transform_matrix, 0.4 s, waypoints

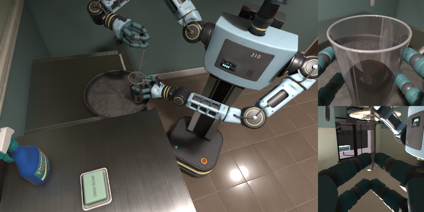R 295 -371 370, 3 98 -18, -100 3 0, 0, tips 19 -5 131, 19 10 131, -19 5 131, -19 -7 131. L 293 -391 115, 2 -98 -21, -100 -2 -1, 71, tips 19 41 131, 19 -45 131, -19 -41 131, -19 38 131. Camera 850 -74 785, -58 -21 -79, -45 89 10
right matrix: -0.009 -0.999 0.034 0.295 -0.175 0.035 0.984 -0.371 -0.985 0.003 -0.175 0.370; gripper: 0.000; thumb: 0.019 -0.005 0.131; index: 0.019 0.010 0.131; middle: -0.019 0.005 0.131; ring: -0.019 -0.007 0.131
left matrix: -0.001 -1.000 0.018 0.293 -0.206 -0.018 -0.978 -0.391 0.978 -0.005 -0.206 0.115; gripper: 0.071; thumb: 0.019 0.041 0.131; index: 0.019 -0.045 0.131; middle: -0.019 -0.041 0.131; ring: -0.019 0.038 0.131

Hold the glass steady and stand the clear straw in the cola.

right matrix: 0.000 -1.000 0.029 0.295 -0.174 0.029 0.984 -0.372 -0.985 -0.005 -0.173 0.306; thumb: 0.019 0.001 0.129; index: 0.019 0.001 0.128; middle: -0.019 -0.003 0.127; ring: -0.019 0.000 0.128
left matrix: 0.000 -1.000 0.020 0.294 -0.211 -0.020 -0.977 -0.390 0.978 -0.004 -0.211 0.113; gripper: 0.056; thumb: 0.019 0.023 0.128; index: 0.019 -0.014 0.127; middle: -0.019 -0.009 0.124; ring: -0.019 0.008 0.124
